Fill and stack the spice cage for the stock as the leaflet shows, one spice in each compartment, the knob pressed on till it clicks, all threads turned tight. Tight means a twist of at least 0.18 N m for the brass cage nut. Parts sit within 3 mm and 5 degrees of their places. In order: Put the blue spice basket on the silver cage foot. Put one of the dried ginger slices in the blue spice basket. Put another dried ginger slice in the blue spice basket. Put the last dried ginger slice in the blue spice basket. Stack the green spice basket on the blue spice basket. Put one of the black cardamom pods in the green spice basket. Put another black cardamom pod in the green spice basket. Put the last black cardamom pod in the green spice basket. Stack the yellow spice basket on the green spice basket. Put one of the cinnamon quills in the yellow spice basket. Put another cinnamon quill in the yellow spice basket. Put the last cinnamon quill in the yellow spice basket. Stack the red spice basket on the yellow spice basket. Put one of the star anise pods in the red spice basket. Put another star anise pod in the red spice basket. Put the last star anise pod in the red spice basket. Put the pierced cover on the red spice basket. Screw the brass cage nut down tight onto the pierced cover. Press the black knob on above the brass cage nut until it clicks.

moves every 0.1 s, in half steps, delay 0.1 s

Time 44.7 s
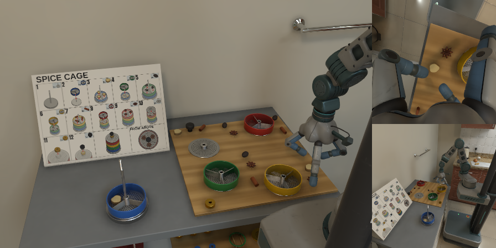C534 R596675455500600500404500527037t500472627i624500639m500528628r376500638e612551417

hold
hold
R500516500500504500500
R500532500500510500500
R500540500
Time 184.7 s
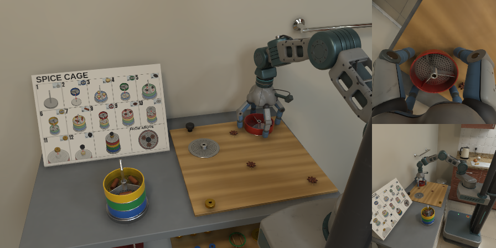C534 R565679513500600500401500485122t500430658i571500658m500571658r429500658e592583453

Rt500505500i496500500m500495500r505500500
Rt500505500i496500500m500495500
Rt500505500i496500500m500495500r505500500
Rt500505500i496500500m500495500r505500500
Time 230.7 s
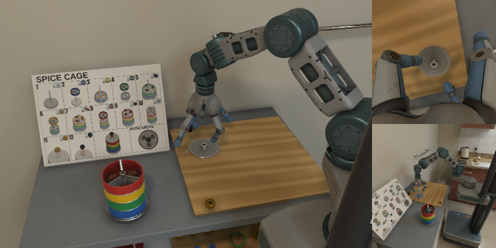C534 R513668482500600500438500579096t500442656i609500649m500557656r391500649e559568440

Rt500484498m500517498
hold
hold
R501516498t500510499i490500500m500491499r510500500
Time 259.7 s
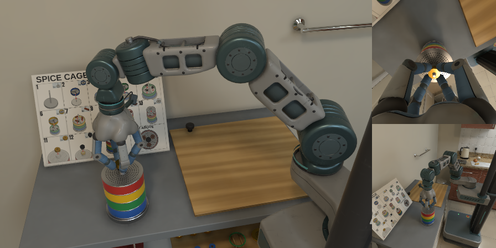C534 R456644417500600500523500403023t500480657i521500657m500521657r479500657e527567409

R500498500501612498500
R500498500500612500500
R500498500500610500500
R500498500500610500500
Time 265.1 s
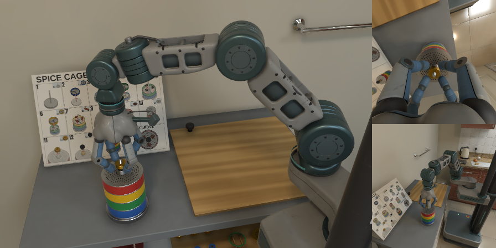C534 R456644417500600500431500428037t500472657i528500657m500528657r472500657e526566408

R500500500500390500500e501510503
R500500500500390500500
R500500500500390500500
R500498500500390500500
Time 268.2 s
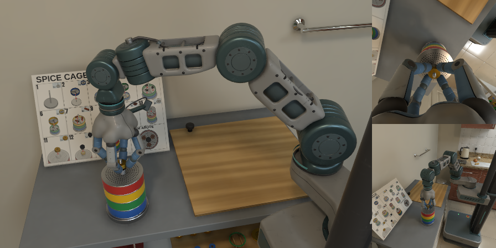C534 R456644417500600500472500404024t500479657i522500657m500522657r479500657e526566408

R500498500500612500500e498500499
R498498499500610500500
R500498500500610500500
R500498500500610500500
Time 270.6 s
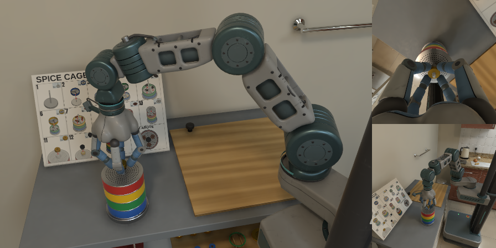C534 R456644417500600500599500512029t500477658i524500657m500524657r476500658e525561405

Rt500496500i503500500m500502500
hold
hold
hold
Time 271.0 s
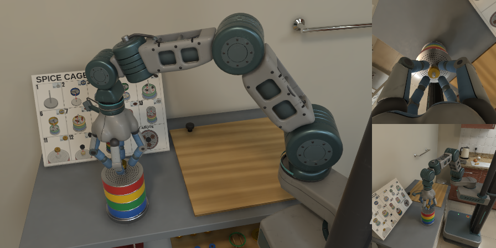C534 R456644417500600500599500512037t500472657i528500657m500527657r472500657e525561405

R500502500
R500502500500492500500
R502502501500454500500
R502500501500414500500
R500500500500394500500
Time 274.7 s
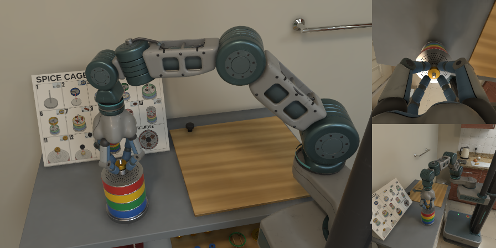C534 R456644417500600500592500462030t500476658i524500657m500525657r475500657e527568409

Rt500505500i496500501
Rt500500499i495500500m500501500r504500500
Rt500503498i496500498m500496498r504500498
Rt500507496i492500495m500490495r508500495
Rt500510496i488500493m500487494r512500494
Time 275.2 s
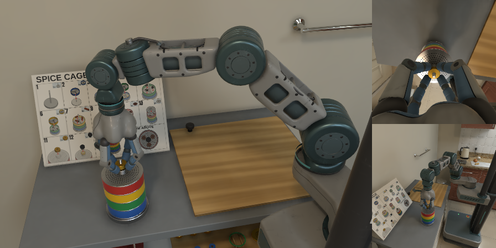C534 R456644417500600500592500462027t500477658i522500658m500524658r477500658e527568409

hold
Rt500508497
Ri489500495
hold
R501498498500508500500
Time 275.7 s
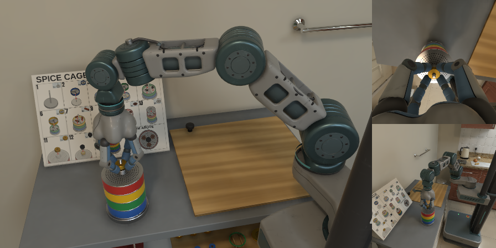C534 R456644417500600500592500462025t500479657i521500657m500522657r477500657e527568409

R501498498500546500500
R500498500500586500500
R500498500502606501500e505500497
R501498498502610501500
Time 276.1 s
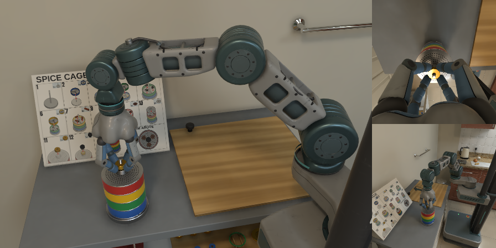C534 R456644417500600500568500427024t500479657i521500657m500523657r477500657e527568409

R500498500500612500500
R500498500500612500500
R500498500500610500500
R500498500500610500500
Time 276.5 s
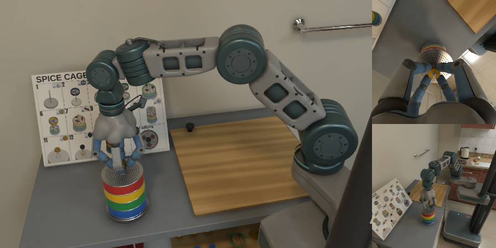C534 R456644417500600500503500400025t500479657i521500657m500523657r477500657e527567409

R498498499500612500500
R498498499500612500500
R498498499500610500500
R499498502500610500500
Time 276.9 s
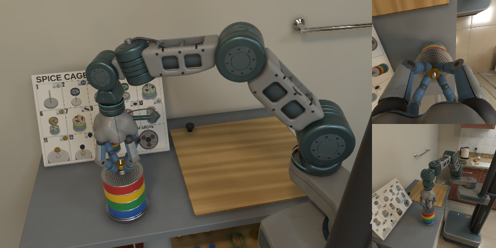C534 R456645417500600500428500430025t500479657i521500657m500522657r478500657e526566408

R499498502500610500500
R499498502500612500500e502498501
R499498502500612500500
R499498502500612500500
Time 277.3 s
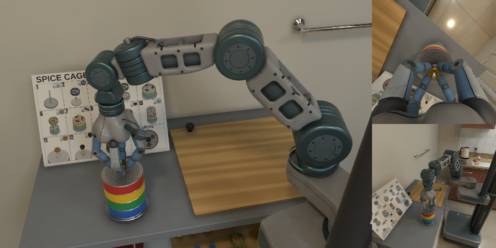C534 R456645417500600500400500505025t500479657i521500657m500522657r477500657e526565408

R499498502502610501500
R499498502502610501500
R499498502499612502500
R499498502499612502500e501498503
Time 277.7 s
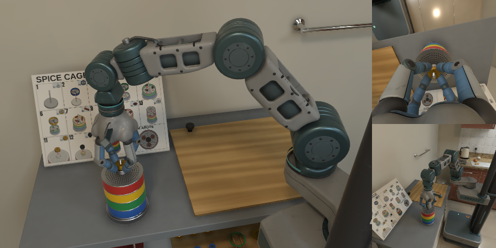C534 R456645417500600500435500576025t500479657i521500657m500522657r477500657e525564407

R501496503500610500500
R501496503500610500500
R501498503500612500500
R502496501500612500500
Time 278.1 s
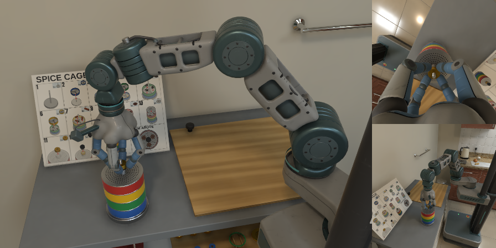C534 R456645417500600500512500599025t500479657i521500657m500522657r477500657e525563407

R502496501500610500500
R502498501502610501500
R502496501502612501500e501500498
R502496501500604500500t500506497i492500496m500492496r509500496
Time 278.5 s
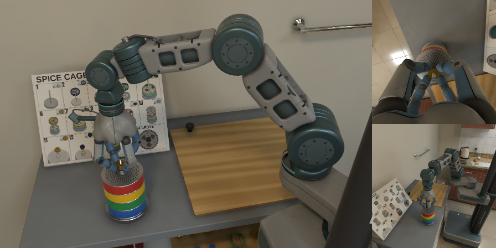C534 R456645417500600500581500558025t500479657i521500657m500522657r477500657e525561406

R502496501500564500500t500502499i497500499m500497499r503500499
R502496501500524500500t500499500i501500500m500501500r499500500
Rt500497500i503500500m500503500r497500500
Rt500496500i504500500m500504500r496500500
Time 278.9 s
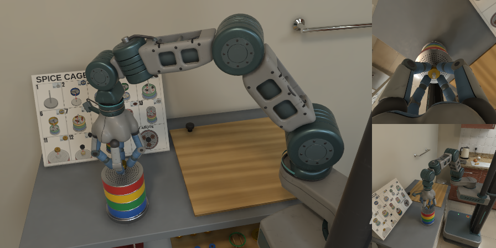C534 R456644417500600500599500512027t500478657i522500657m500523657r476500657e525561406

hold
Rt500497500i503500500m500501500r499500500
Ri502500500m500501500
Rr499500500
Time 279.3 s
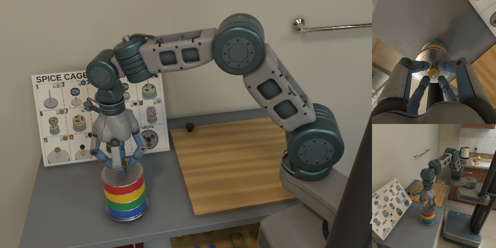C534 R456644417500600500599500512036t500472657i527500657m500527657r472500657e525561406

Ri501500500
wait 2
R500502500
R500502500500492500500
R501502498500456500500
R501500498500416500500
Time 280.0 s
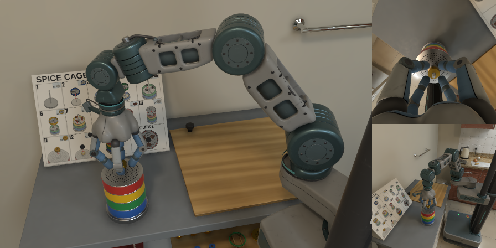C534 R456645417500600500598500519036t500472657i528500657m500527657r472500657e525561406

R500500500500396500500
R501500503500392500500
R502500501500392500500
R500498500500392500500
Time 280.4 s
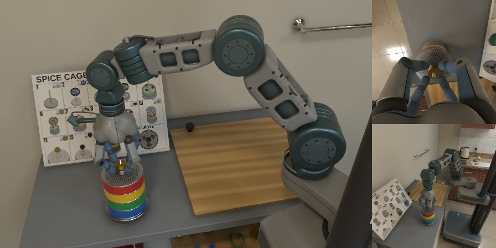C534 R456645417500600500559500581036t500472657i528500657m500527657r472500657e525562406

R500498500500392500500
R500500500500394500500
R500500500500394500500
R500500500500392500500
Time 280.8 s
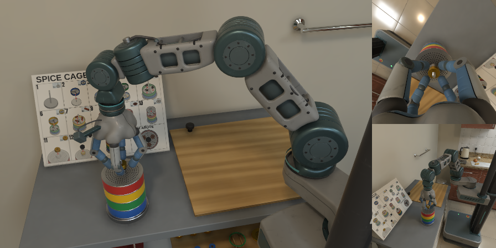C534 R456645417500600500473500596036t500472657i528500657m500527657r472500657e526563407

R500500500500392500500
R500500500500392500500
R500500500500392500500e500512506
R502500501500392500500
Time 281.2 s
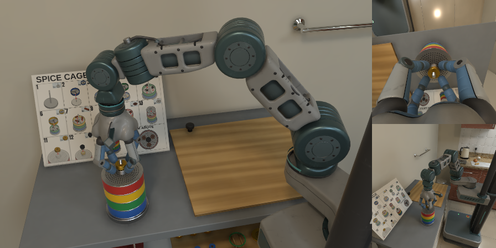C534 R456645417499600500417500556036t500472657i528500657m500527657r472500657e526564407

R502500501500394500500
R500498500500394500500
R498500499501392498500
R500500500501392498500
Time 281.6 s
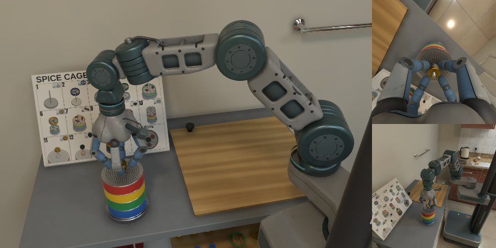C534 R456644417500600500402500480036t500472657i528500657m500527657r472500657e526565408

R501500498500392500500
R500500500500392500500
R502500501500392500500
R500500500500394500500
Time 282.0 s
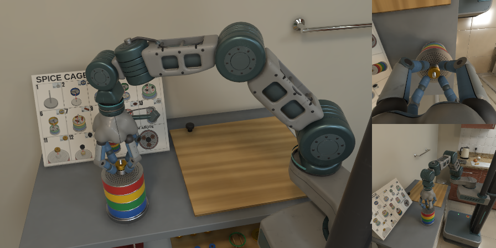C534 R456645417500600500456500410036t500472657i528500657m500527657r472500657e526566408

R500500500500394500500e501510503
R500500500500392500500
R502500501500392500500
R500498500499392502500
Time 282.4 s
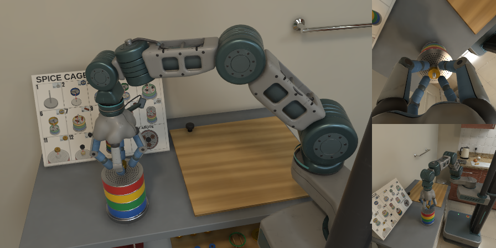C534 R456645417500600500533500406036t500472657i528500657m500527657r472500657e526568409

R500500500500392500500
R502500501500400500500
R501500498500438500500
R500498500500478500500
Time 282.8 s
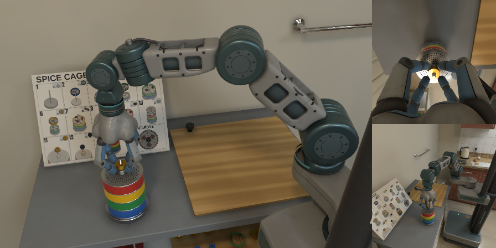C534 R456645417500600500583500445036t500472657i528500657m500527657r472500657e527568409

hold
Rt500505500i495500500m500496500r505500500
hold
Rt500505500i495500500m500496500r505500500
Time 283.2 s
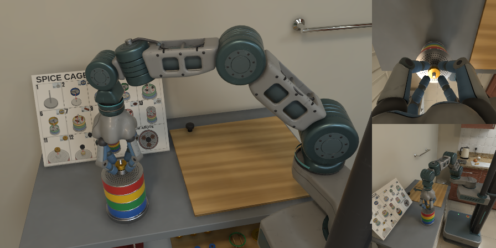C534 R456644417500600500585500448030t500476658i524500658m500525657r475500657e527568409

Rt500505500i495500500m500496500r505500500
Rt500503500i495500500m500496500r505500500
Rt500501499i498500499m500500499r501500499
Rt500505497i493500496m500494497r507500496
Rt500509496i487500494m500488495r513500494
Rt500511495i484500492m500485493r516500492
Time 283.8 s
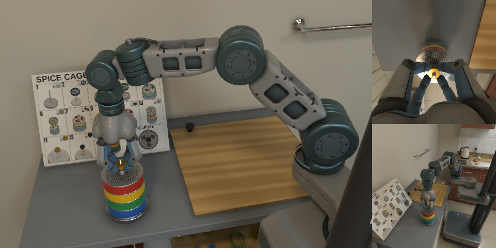C534 R456645417500600500585500448025t500479657i522500657m500522657r478500657e527568409

Rr515500493
hold
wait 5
R502500501
R502502501500506500500
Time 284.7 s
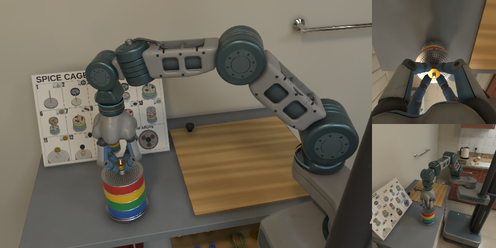C534 R456645417500600500585500448023t500479657i521500657m500522657r479500657e527568409

R502502501500542500500
R502502501500582500500e502500501
R500502500500600500500
R500502500500604500500
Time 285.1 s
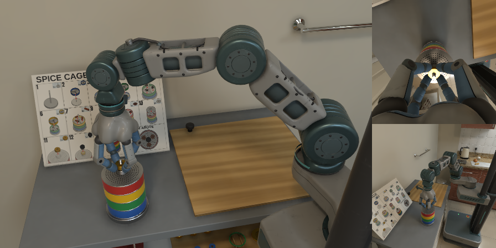C534 R456645417500600500550500414023t500479657i521500657m500521657r479500657e527568409

R500502500500604500500
R500502500500604500500
R500502500500604500500
R500500500500602500500e500502500
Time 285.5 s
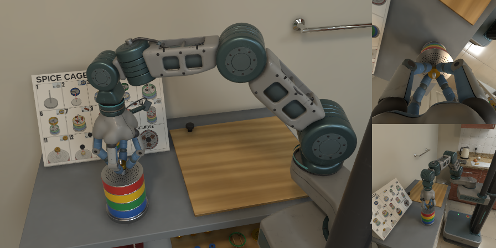C534 R456645417500600500485500401023t500479657i521500657m500521657r479500657e527567409

R500500500500602500500
R500502500500604500500
R500502500500604500500
R500500500500604500500
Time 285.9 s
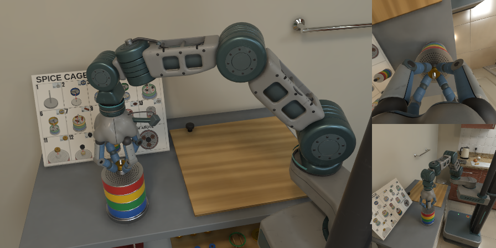C534 R456645417500600500415500447023t500479657i521500657m500521657r479500657e527566408

R500500500498604499500
R500500500498604499500
R500500500500602500500
R500500500500602500500
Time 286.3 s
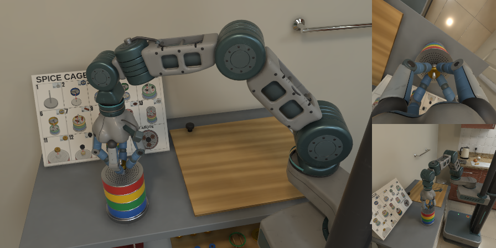C534 R456645417500600500401500512023t500479657i521500657m500521657r479500657e526565408

R499500502500604500500e500498500
R499500502500604500500
R502500501500604500500
R502500501500604500500
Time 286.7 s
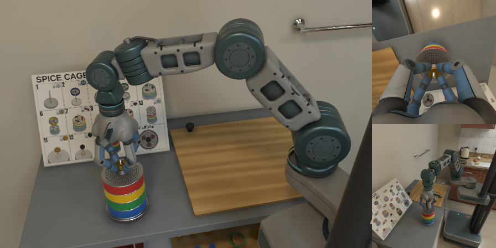C534 R456645417500600500444500583023t500479657i521500657m500522657r479500657e526564407

R501500503500604500500
R502500501500604500500
R502500501500606500500e500500500
R502500501500600500500
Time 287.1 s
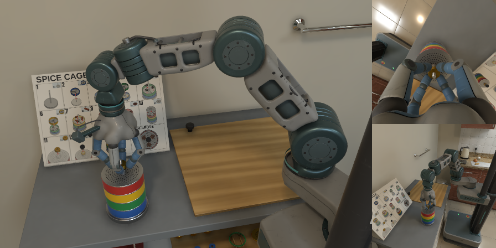C534 R456645417500600500507500600024t500479657i521500657m500522657r478500657e525563406

R501500503500564500500
hold
R501500503500506500500t500508497m500484493
hold
